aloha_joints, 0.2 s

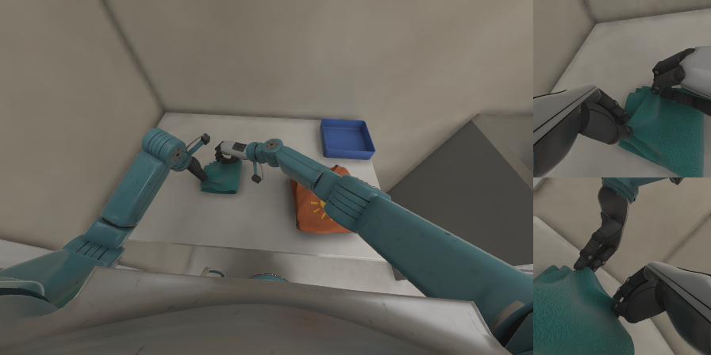R joints 57 -12 -67 33 126 -29 -91, 531 204 887, 16 55 -82, 23 79 57, 0, tips 17 41 123, 22 57 125, 4 53 123. L joints 20 28 -18 113 19 -102 80, 450 250 891, -5 -39 -92, -60 -72 34, 0, tips 15 -40 124, 22 -58 127, 5 -52 125. Torso joints 358. Base. Head 5 56. Camera 122 6 1402, 56 4 -83, 8 -100 0
[0.357, 0.482, -0.319, 1.974, 0.328, -1.784, 1.396, 0.00, 0.015, -0.040, 0.124, 0.022, -0.058, 0.127, 0.005, -0.052, 0.125, 0.992, -0.205, -1.164, 0.568, 2.197, -0.515, -1.583, 0.00, 0.017, 0.041, 0.123, 0.022, 0.057, 0.125, 0.004, 0.053, 0.123, 0.358, 0.000, 0.000, 0.000, 0.080, 0.980]

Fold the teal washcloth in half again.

[0.360, 0.485, -0.316, 1.967, 0.332, -1.780, 1.391, 0.08, 0.015, -0.035, 0.124, 0.020, -0.057, 0.125, 0.004, -0.057, 0.126, 0.993, -0.210, -1.160, 0.559, 2.198, -0.518, -1.590, 0.00, 0.018, 0.063, 0.113, 0.020, 0.040, 0.119, 0.004, 0.048, 0.121, 0.358, 0.000, 0.000, 0.000, 0.079, 0.980]
